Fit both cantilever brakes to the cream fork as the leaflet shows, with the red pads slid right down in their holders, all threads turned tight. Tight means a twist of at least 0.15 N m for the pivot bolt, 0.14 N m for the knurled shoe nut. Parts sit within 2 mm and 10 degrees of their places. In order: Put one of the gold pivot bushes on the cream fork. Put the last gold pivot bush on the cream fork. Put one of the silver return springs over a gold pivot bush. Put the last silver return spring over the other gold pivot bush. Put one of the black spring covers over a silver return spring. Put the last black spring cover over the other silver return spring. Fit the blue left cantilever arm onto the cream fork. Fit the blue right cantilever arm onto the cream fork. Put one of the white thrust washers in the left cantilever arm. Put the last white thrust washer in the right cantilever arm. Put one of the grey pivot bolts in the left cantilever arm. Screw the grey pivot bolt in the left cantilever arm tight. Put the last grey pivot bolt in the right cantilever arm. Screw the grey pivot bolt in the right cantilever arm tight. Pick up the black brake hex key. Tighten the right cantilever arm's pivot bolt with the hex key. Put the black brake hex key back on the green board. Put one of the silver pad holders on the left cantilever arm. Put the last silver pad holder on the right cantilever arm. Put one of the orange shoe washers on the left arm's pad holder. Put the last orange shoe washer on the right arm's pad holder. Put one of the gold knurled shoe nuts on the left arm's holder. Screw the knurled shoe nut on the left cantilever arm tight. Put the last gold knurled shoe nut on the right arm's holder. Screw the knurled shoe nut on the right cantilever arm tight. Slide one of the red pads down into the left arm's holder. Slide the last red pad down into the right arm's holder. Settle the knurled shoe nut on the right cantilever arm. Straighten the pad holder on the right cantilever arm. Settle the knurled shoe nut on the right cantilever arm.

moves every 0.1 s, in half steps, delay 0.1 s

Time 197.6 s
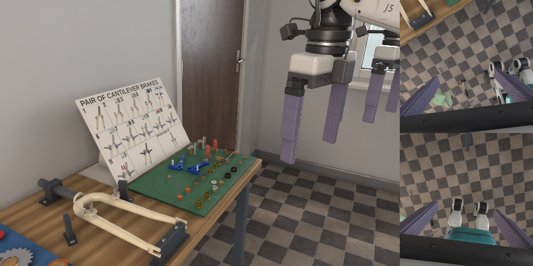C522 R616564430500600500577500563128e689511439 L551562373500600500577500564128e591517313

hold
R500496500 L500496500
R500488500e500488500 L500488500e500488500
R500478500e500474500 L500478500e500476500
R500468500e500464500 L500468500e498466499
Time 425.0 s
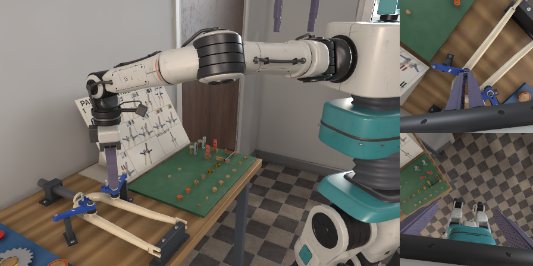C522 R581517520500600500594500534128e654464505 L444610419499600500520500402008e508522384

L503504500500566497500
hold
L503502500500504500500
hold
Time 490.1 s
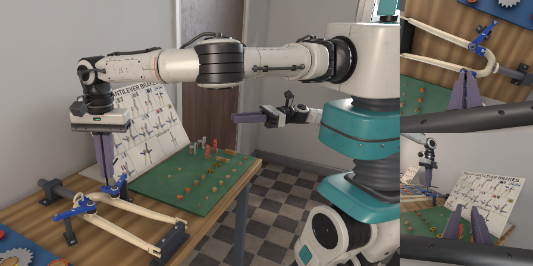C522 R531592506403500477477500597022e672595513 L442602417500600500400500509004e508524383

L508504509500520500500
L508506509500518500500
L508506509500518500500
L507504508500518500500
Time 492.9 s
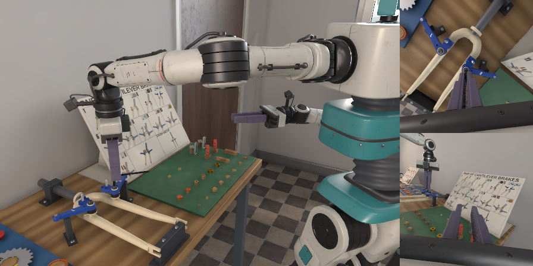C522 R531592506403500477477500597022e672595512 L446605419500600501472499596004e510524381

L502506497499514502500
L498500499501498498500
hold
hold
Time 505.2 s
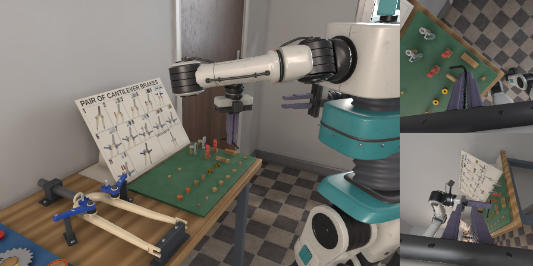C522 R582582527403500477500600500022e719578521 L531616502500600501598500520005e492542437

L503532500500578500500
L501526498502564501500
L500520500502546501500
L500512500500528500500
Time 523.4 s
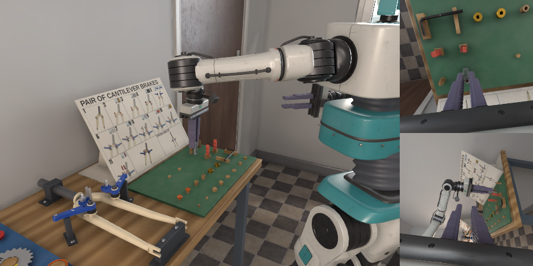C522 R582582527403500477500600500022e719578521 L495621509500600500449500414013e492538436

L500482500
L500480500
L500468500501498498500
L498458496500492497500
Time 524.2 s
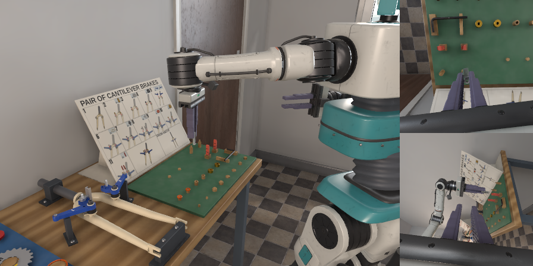C522 R582582527403500477500600500022e719578521 L494610506500600500466500406013e491535431

L465482447500432500500
L463482443498426499500
L461482442498420499500
L461486442500416500500
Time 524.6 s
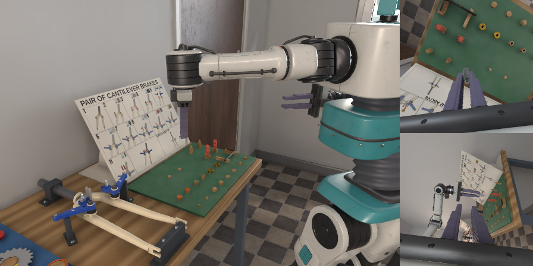C522 R582582527403500477500600500022e719578521 L486606495500600500518500402013e492532420

L462488440500412500500
L462486440498408499500
L460486440497406500500
L460490440499404502500
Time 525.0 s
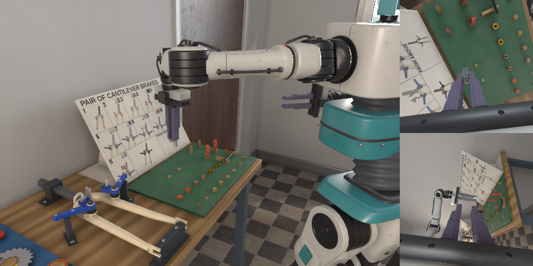C522 R582582527403500477500600500022e719578521 L476602480500600500582500442013e495528406

L461490442500400500500e515492456
L461490442500398500500e516496462
L460490440500400500500e515496466
L461490439498400499500
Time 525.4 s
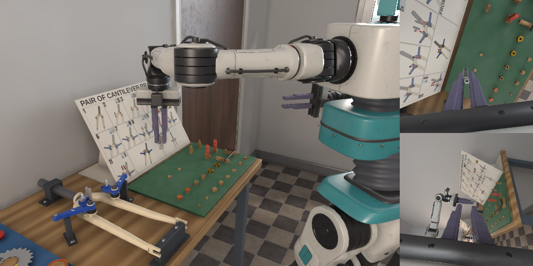C522 R582582527403500477500600500022e719578521 L468600468500600500600500506013e498527399

L461492439498398499500
L460494440499398502500
L461492442499402502500
L461492442500404500500
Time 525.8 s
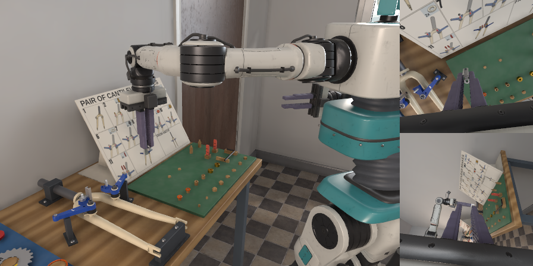C522 R582582527403500477500600500022e719578521 L459598455500600500567500574013e501525393

L460494440500406500500e510502483
L460496440499408502500
L461498439499412502500
L461498439500416500500
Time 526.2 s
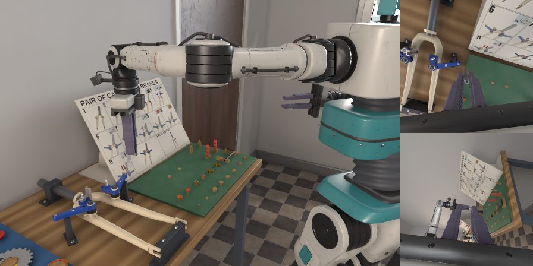C522 R582582527403500477500600500022e719578521 L449597440500600500492500600013e504524388

L461498442500422500500
L462500444499426502500
L465504449499432502500
L470508456499440502500
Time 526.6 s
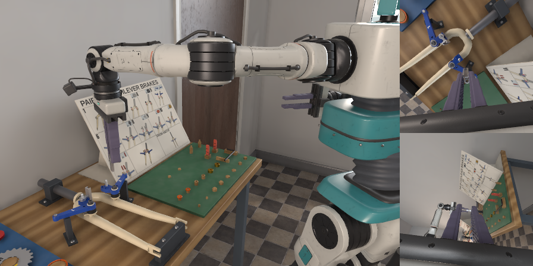C522 R582582527403500477500600500022e719578521 L442597428500600500442500582013e505524388

L479512467499450502500
L485516479500460500500
L493526490500478500500
L498534496
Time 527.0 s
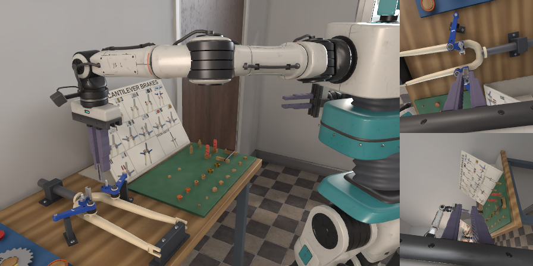C522 R582582527403500477500600500022e719578521 L437599420500600500415500553013e504524389

L500522500
L499506502502500501500
L502500501
hold
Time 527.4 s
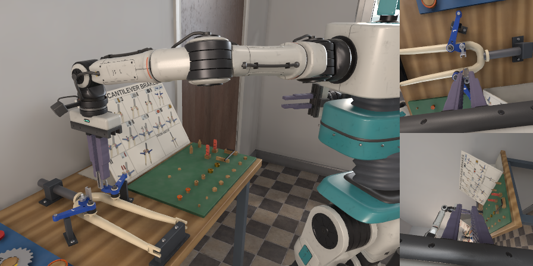C522 R582582527403500477500600500022e719578521 L436604420500600500413500550013e504524389

L500500500
hold
L500504500
L501508498498498499500
L501508498
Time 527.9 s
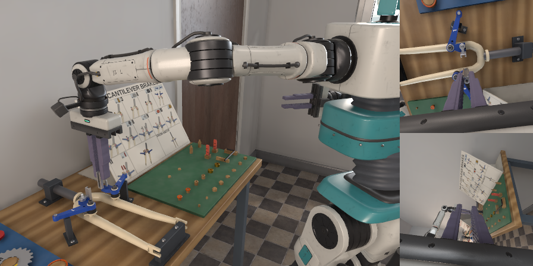C522 R582582527403500477500600500022e719578521 L437605420500600500413500550013e504524389

hold
L500502500
L500504500
L500504500
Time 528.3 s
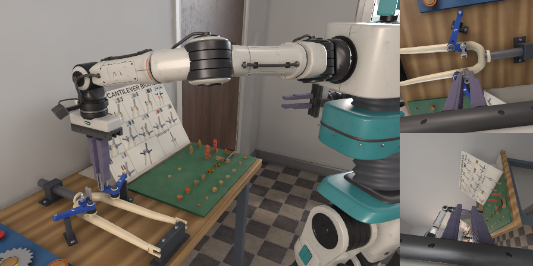C522 R582582527403500477500600500022e719578521 L437605420500600500413501549013e504524389

L498504499
L500506500
L500508500
L500510500
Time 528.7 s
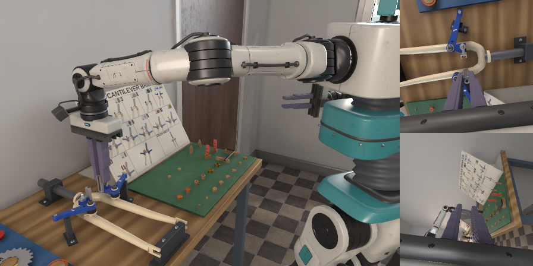C522 R582582527403500477500600500022e719578521 L437607420500600500413500549013e503524390

L500510500
L500510500
L500510500
L500510500
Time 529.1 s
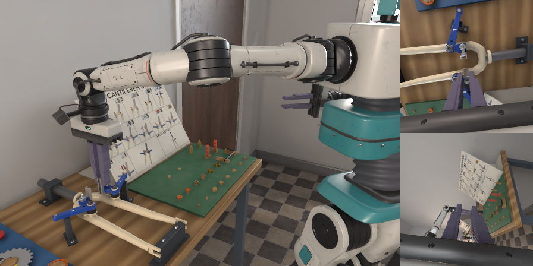C522 R582582527403500477500600500022e719578521 L437609420500600500413500549013e503525390

L500510500
hold
hold
L500502500500500500511
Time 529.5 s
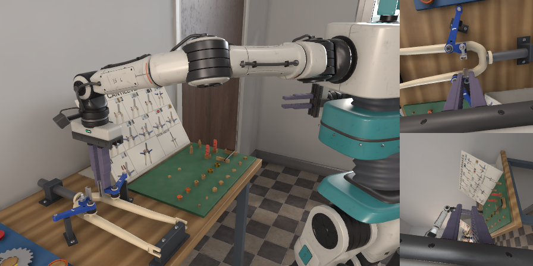C522 R582582527403500477500600500022e719578521 L437611420500600500413500549013e503525390

hold
hold
L500500500
L500496500
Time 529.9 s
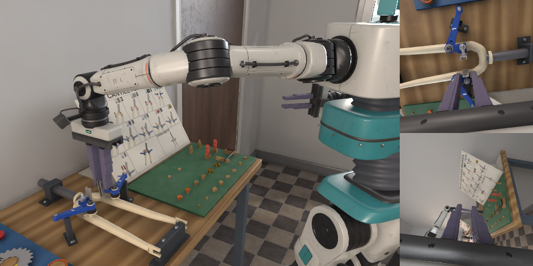C522 R582582527403500477500600500022e719578521 L437611420500600500413500549024e503525390

L500480500e506504492
L503464500500502500500
L519462504500508500500
L541472508500520500500
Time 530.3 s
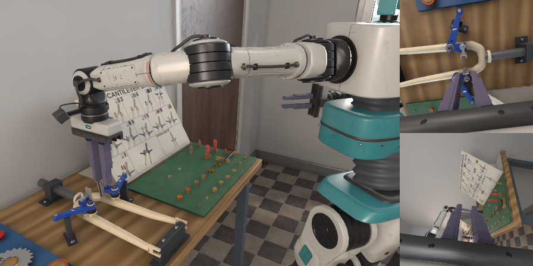C522 R582582527403500477500600500022e719578521 L437606420500600500414500550024e505524387

L573488516500544500500
L598502522500566500500
L611516525501582498500
L613528526500594497500e544494458
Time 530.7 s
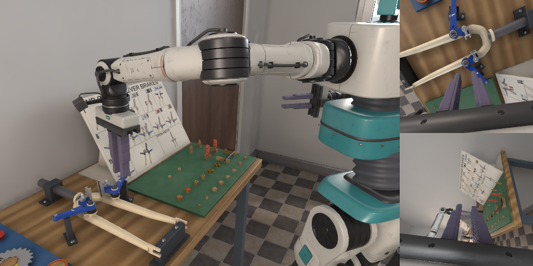C522 R582582527403500477500600500022e719578521 L452603423499600500433500574024e512522379

L610538526500598497500e533500469
L605548526500598497500e528496476
L592558520501592498500e516496489
L571562515501582498500e503502500
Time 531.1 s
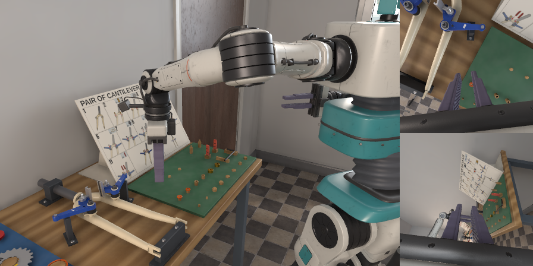C522 R582582527403500477500600500022e719578521 L479613429499600499510501600024e520520372

L540550510501562498500e494502505
L516538505500540497500e487502508
L506520502500520497500e491502506
hold
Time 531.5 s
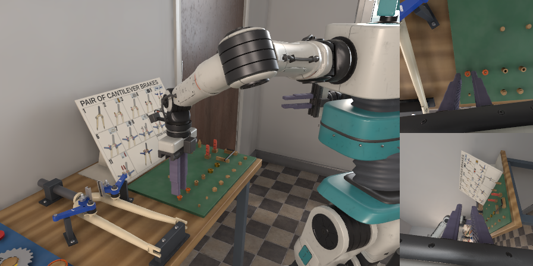C522 R582582527403500477500600500022e719578521 L486623431500600500548500588024e519521373

hold
hold
hold
L500506500
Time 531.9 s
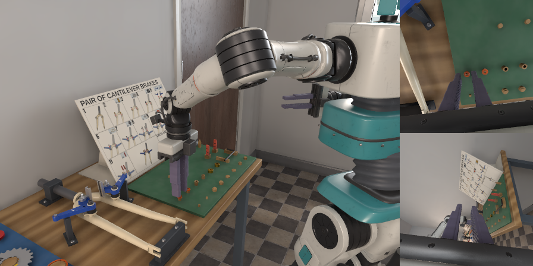C522 R582582527403500477500600500022e719578521 L487623431500600500550500587024e518521373

L499510502
L499512502
L499510502
L500510503
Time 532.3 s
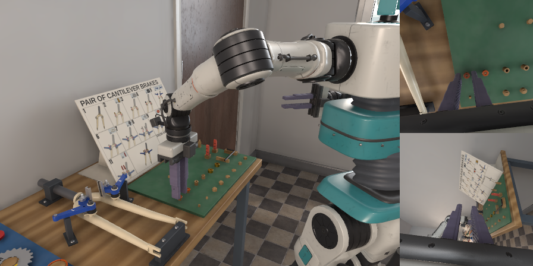C522 R582582527403500477500600500022e719578521 L486625431500600500550500587024e517521374

L502510501
L500506500
L500502500
hold
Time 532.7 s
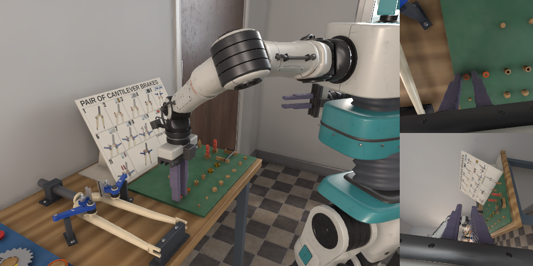C522 R582582527403500477500600500022e719578521 L486627432500600500550500587024e516521375

hold
L500500500502500501476
hold
L500500500500500500500
hold
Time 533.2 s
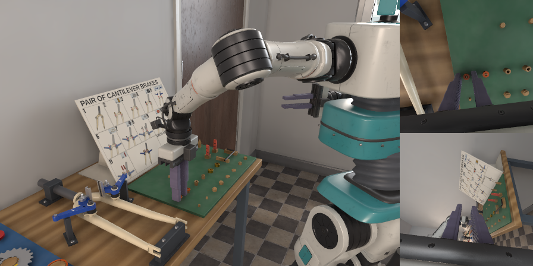C522 R582582527403500477500600500022e719578521 L486627432500600500550500587024e517521374

hold
hold
hold
hold
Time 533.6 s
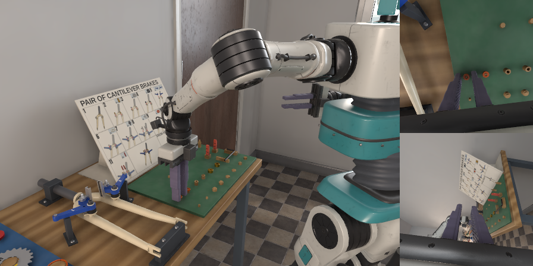C522 R582582527403500477500600500022e719578521 L486627432500600500550500587021e517521374

hold
hold
L500492500
L498478499
L488458493500510500500
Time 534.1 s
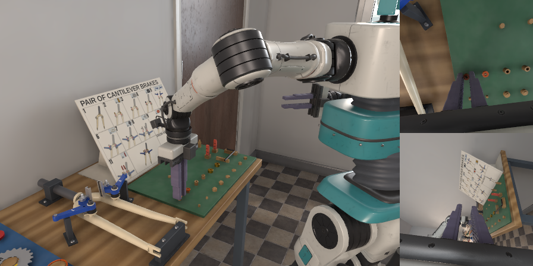C522 R582582527403500477500600500022e719578521 L486626432500600500550500587014e517521374

L465438484500526500500e518496486
L439430472498546499500e514498488
L414434461500564500500e500502500
L398444452499578502500e488506509
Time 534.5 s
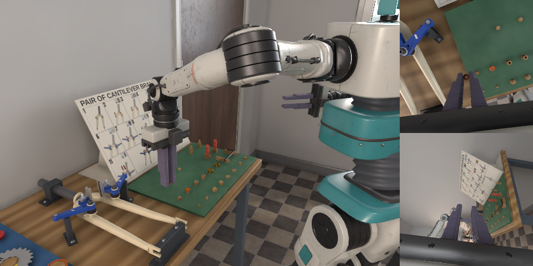C522 R582582527403500477500600500022e719578520 L476612427500600500571500571014e520520371

L391456449499586502500e476510519
L388466450499588502500
L390476451499588502500
L391486452499584502500
